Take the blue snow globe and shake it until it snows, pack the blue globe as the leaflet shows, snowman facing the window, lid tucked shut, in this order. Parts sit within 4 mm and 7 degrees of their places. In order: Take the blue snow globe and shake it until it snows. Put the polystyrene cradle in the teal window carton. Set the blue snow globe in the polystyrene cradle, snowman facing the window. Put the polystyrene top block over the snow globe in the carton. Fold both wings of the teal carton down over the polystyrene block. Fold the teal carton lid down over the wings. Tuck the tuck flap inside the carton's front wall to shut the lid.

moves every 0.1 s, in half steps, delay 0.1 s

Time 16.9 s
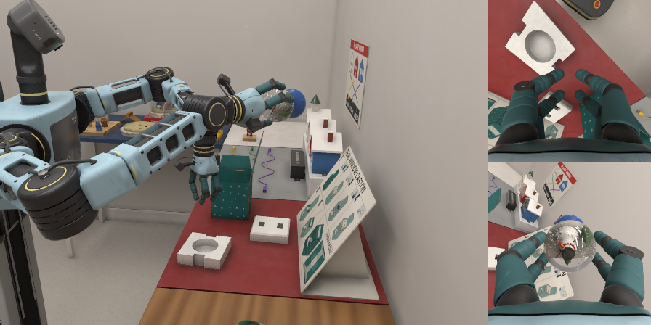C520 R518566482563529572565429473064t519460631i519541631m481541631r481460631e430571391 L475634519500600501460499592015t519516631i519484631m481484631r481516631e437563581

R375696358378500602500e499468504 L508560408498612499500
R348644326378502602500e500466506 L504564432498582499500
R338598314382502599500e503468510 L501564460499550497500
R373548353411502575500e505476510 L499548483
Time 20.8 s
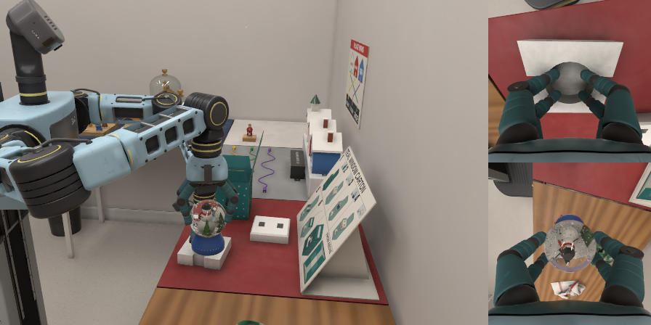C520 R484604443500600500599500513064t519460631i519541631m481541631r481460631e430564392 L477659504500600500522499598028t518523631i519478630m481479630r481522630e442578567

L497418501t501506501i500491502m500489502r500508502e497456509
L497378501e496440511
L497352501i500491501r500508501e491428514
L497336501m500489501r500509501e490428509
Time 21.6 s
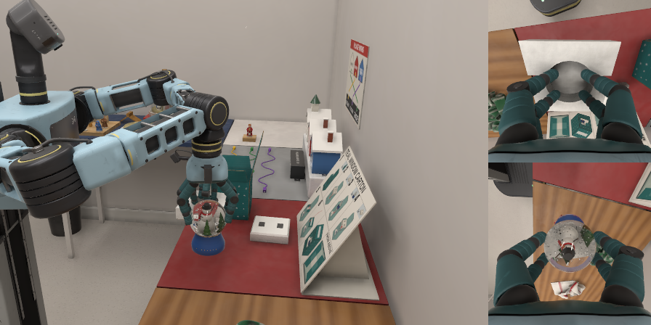C520 R484604443500600500599500513064t519460631i519541631m481541631r481460631e430564392 L477620504501600500522500598031t519524630i519477631m481477631r481523631e439561571

L518396597499496502500m500487502r500511501e472464556
L525438631499494502500t501508502e469484578
L530472654502492501500e466500588
L533490663502490501500m500486502e463510589
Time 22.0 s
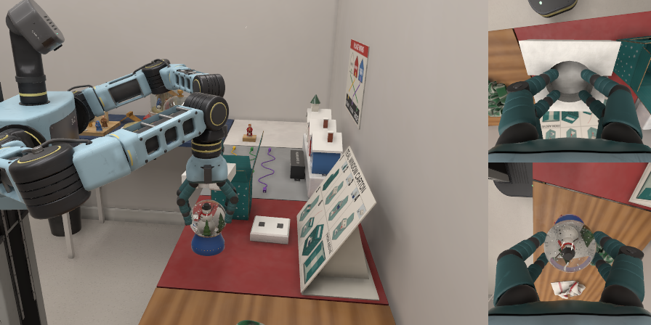C520 R484604443500600500599500513064t519460631i519541631m481541631r481460631e430564392 L481604522500600499519500598031t519524631i519477631m481477631r481523631e434553583

L534496666502490501500i500489501r500512502e461514582
L534498666502490501500e462516574
L534500668502492501500t501509501m500485502e463516565
L534500668503492499500i500488501r500513501e466516556
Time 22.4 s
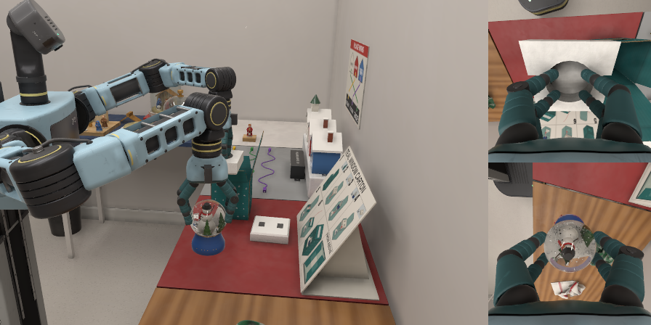C520 R484604443500600500599500513064t519460631i519541631m481541631r481460631e429564392 L487604548500600500514500599031t519524631i519477631m481477631r481523631e427556596

L533504663503492499500m500484502e472518545
L529510651503492499500e478516535
L523524620m500483502r500514501
L512542576i500487502
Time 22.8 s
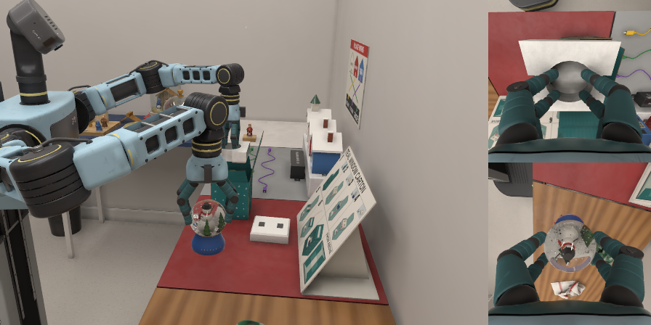C520 R484604444500600500599500513064t519460631i519541631m481541631r481460631e429564392 L492605570500600500511500599031t519524631i519477631m481477631r481523631e423558602

L504546537502498501500t501510502
L499534515m500482502r500515502
hold
Li500486501
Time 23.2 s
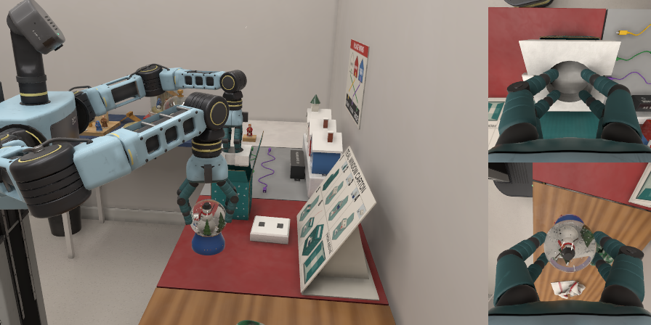C520 R484604443500600500599500513064t519460631i519541631m481541631r481460631e430564392 L494611577500600501509500600031t519524631i519477631m481477631r481523631e422561604

Lm500481502r500516501
hold
L497502501t501511501m500480502
L499518502i500485501r500517502
L500536500
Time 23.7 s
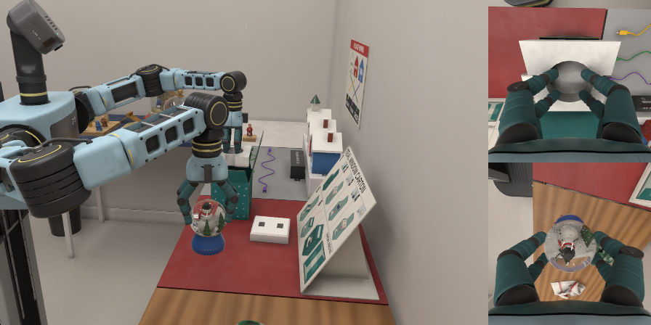C520 R484604443500600500599500513064t519460631i519541631m481541631r481460631e430564392 L494612577500600501509499600031t519524631i519477631m481477631r481523631e422561604

L500552500m500479502
L499558502r500518501
L497556501t500512501i500484501m500478502
L497554501
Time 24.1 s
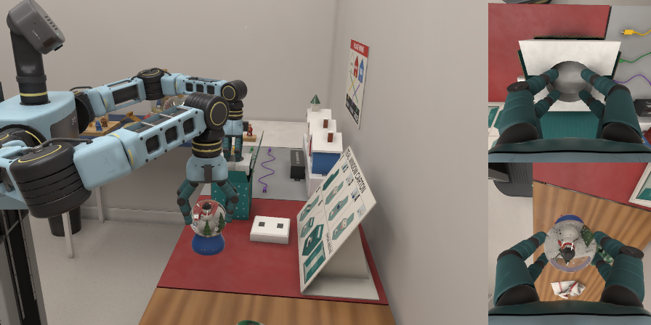C520 R484604443500600500599500513064t519460631i519541631m481541631r481460631e430564392 L494621577500600501509499600031t518524631i519477631m481477631r481523631e423565605

L496558501t501512501r500519501
L497568501m500478501e507524498
L497580501i500483501e508526496
L497592501t502513501m500477501r500520501e511528493
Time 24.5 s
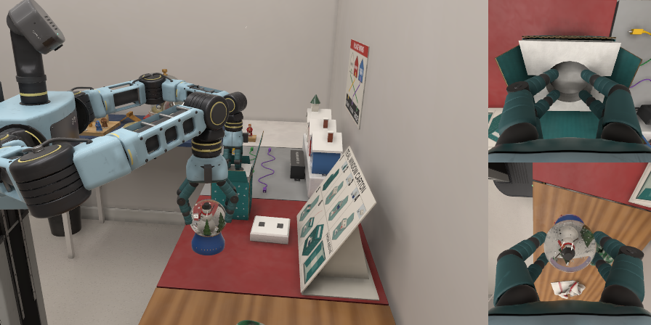C520 R484604443500600500599500513064t519460631i519541631m481541631r481460631e430564392 L494631577499600501509499600031t518524631i519477631m481477631r481523631e423569605

L497596501
L496598501
L496594501
L496588501i500482502m500476501r500521502
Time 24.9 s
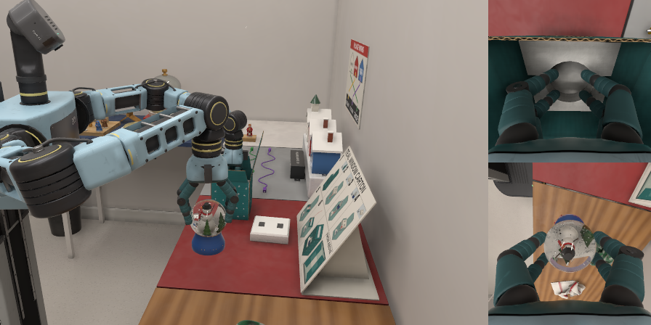C520 R484604443500600500599500513064t519460631i519541631m481541631r481460631e430564392 L494647577499600501509499600031t518524631i519477630m481477631r481523631e425574604

L496572501
L497554501t502514502
L498532499i500481502
Lt503514502m500475501r500522502
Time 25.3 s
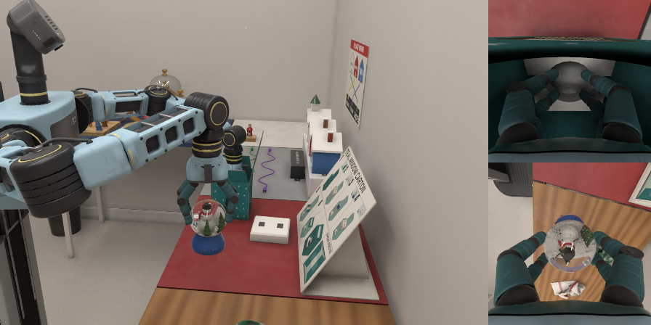C520 R484604443500600500599500513064t519460631i519541631m481541631r481460631e429564392 L494658577499600501509499600031t518524631i519477631m481477631r481523631e426579603

Lt503514501r500522501
hold
Li500480501m500474500
Lt503515501r500523501
Lt501499501i500499501m500498501r500502501
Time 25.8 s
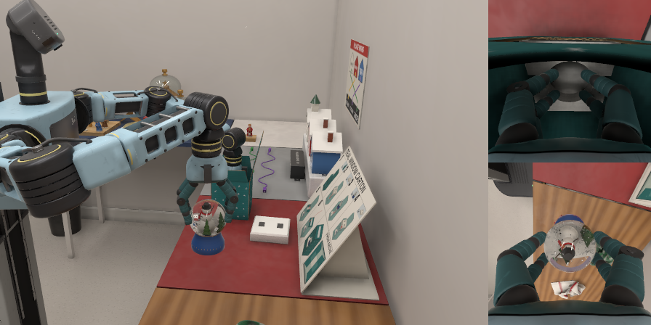C520 R484604443500600500599500513064t519460631i519541631m481541631r481460631e430564392 L494658577500600501509499600031t518524631i519477631m481477631r481523631e426579603

Lt501496501i500503501m500503501r500497501
Lt501495500i500504500m500504500r500496500
Lt500494500i500505500m500505500r500495500
Lt500496499i500504499m500505499r500496499
Lt500491497i500513496m500513496r500487496
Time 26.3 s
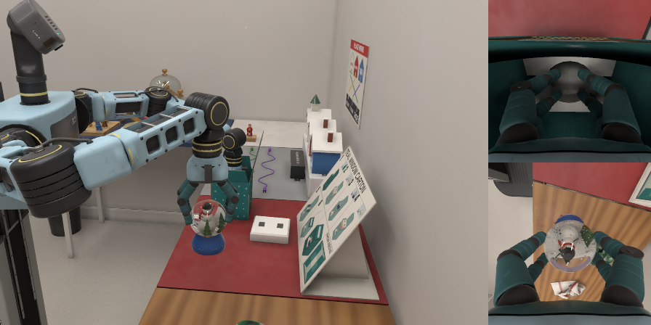C520 R484604444500600500599500513064t519460631i519541631m481541631r481460631e430564392 L494658577500600501509499600020t519517631i519481631m481481631r481519631e426579603

Lt500497499i500504499m500504499r500496499
Lt500494498i500509497m500508497r500491497
L497478501t500504502i500496502m500496502r500504502
L497440501t500504501
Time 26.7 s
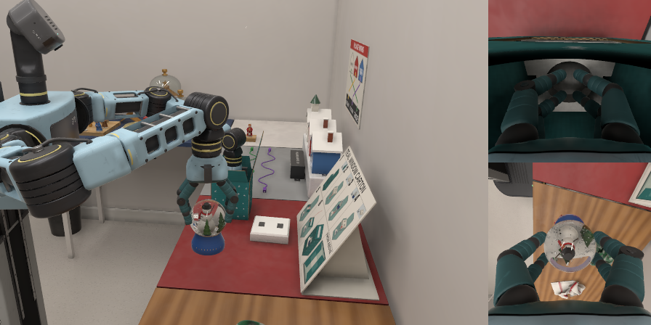C520 R484604443500600500599500513064t519460631i519541631m481541631r481460631e430564392 L494658577500600501509499600007t519512630i519489629m481489629r481511629e426579603

L497396501e490454509
L496362501e490444509
L496344499500498500500e487434506
L494334498498492499500
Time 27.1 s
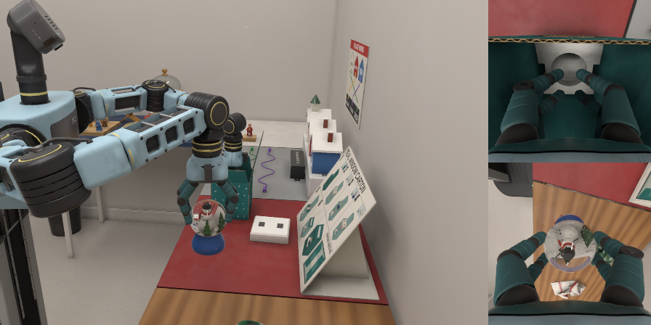C520 R484604444500600500599500513064t519460631i519541631m481541631r481460631e429564392 L494639577501600501509499600017t519517631i519484631m481484631r481516631e424571605

L490348499493470496500
L481378500488436492500
L475416500481406487500
L472448501478386484500e448486539
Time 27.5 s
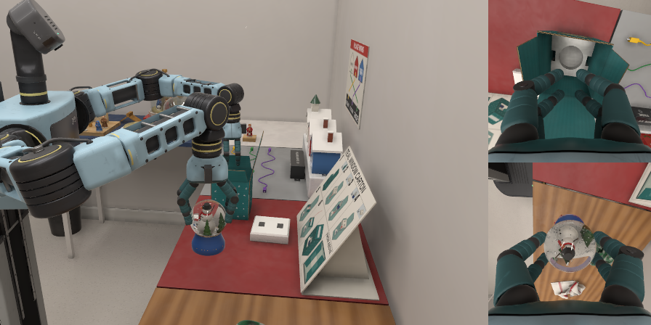C520 R484604443500600500599500513064t519460631i519541631m481541631r481460631e430564392 L493620576504600497489503599017t519517631i519484631m481484631r481516631e421565607

L470466500473380487500e446496541
L470478500467378493500e447500537
L471480499460380501500e450506534
L473482499453382507500e454512531
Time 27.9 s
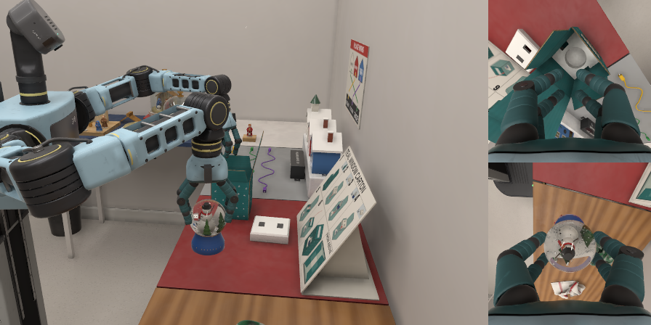C520 R484604443500600500599500513064t519460631i519541631m481541631r481460631e430564392 L489614576517598487426521564017t519517631i519484631m481484631r481516631e410564615

L472482501451384515500e457508526
L472482501451386521500
L472480501452388530500
L473480499450390540500
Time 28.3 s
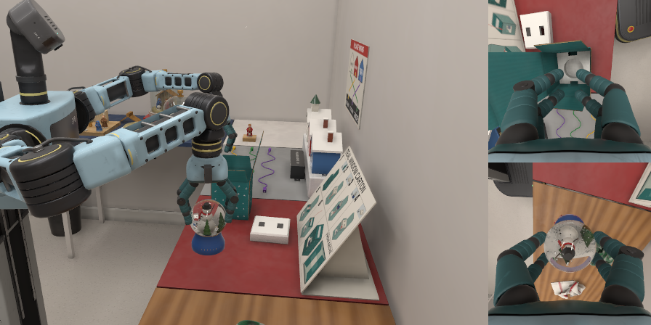C520 R484604444500600500599500513064t519460631i519541631m481541631r481460631e430564392 L485611576520594473402521501017t519517631i519484631m481484631r481516631e403565620

L473480499452394547500
R498496499 L475482500456396555500
L475482500462396561500
L475482498470398568500e511488493
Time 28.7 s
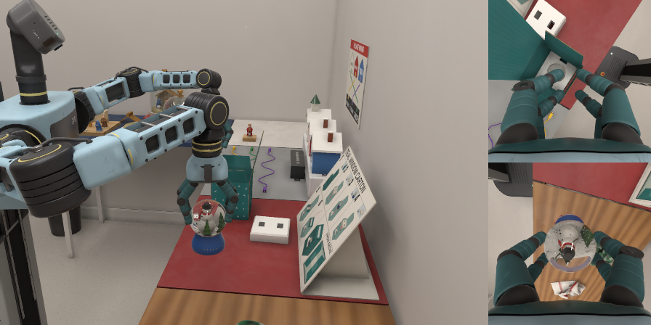C520 R484604444500600500599500513064t519460631i519541631m481541631r481460631e430564392 L481608576513591460418487444017t519517631i519484631m481484631r481517631e400566621

L476482496476402570500e516484491
L478482497482410570500
L479484499487422563500
L484486499490438554500
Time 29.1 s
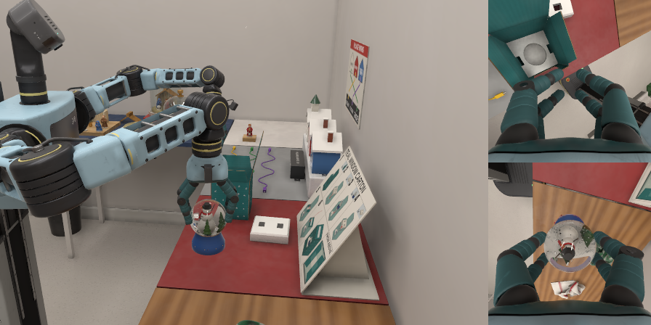C520 R484604443500600500599500513064t519460631i519541631m481541631r481460631e430564392 L477605575501588453467456416017t519517631i519484631m481484631r481517631e402564620

L487492500493456538500
L492496499497476522500
hold
hold
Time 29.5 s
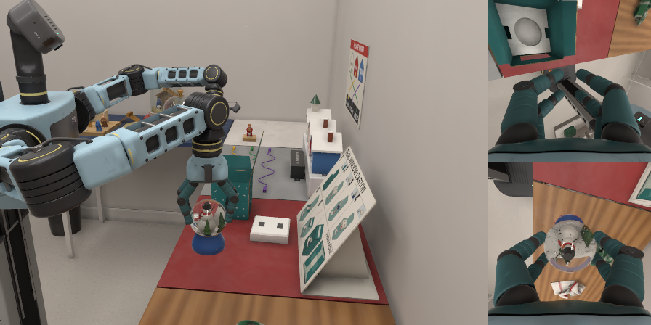C520 R484604444500600500599500513064t519460631i519541631m481541631r481460631e430564392 L476604575495587450492450414017t519517631i519484631m481484631r481517631e403564619

L496498499
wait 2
B503506500
B509516500
B515528500
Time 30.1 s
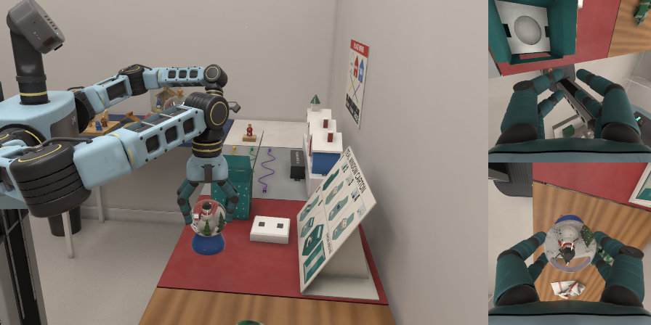C520 R485604444501600500599499513064t519460631i519541631m481541631r481460631e431564395 L476603576495587451492451413017t519517631i519484631m481484631r481517631e405564622

B521539500
B525548501
B529554501
B531557500
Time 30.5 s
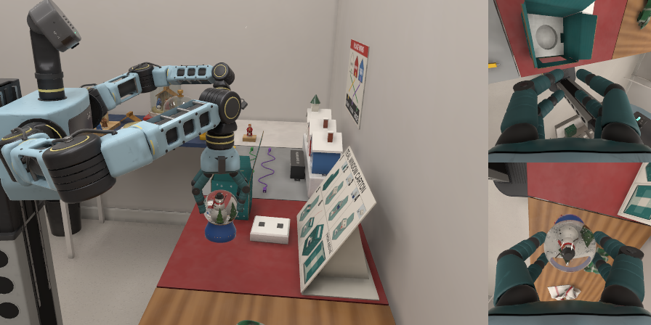C520 R493604463500600500599500513064t519460631i519541631m481541631r481460631e440564414 L484604594495587451492450414017t519517631i519484631m481484631r481517631e413564641

B531558500
B530556500
B528552501
B525546500
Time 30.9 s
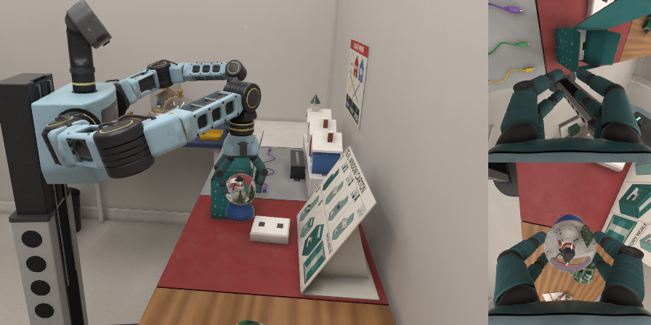C520 R504604488500600499599500513064t519460631i519541631m481541631r481460631e450564438 L495604619495587450492450414017t519517631i519484631m481484631r481517631e423564666

B520537500
B514526500
B507514500
hold
